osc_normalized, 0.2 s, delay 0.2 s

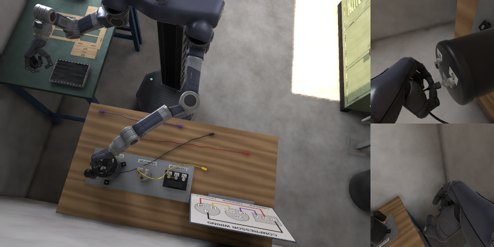R 499 -362 346, 51 57 -64, 74 -67 0, 13, tips 17 27 107, 18 67 108, 6 44 74, -10 40 66, -21 39 59. L 798 11 169, 85 14 -50, -14 99 3, 2, tips 17 -34 107, 18 -57 109, 7 -45 62, -10 -43 55, -22 -42 50. Base. Camera 823 381 1360, -31 -8 -95, -37 93 5

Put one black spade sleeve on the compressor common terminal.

[0.000, 0.000, 0.000, 0.000, 0.000, 0.000, 0.73, 0.000, 0.000, 0.000, 0.000, 0.000, 0.000, 0.000, 0.000, 0.000, 0.000, 0.000, 0.000, 0.000, 0.000, 0.000, 0.001, 0.004, -0.008, 0.000, 0.000, 0.000, 1.00, 0.005, -0.032, -0.017, 0.005, 0.027, -0.019, 0.000, 0.000, 0.000, 0.000, 0.000, 0.000, 0.000, 0.000, 0.000, 0.000, 0.000, 0.000]
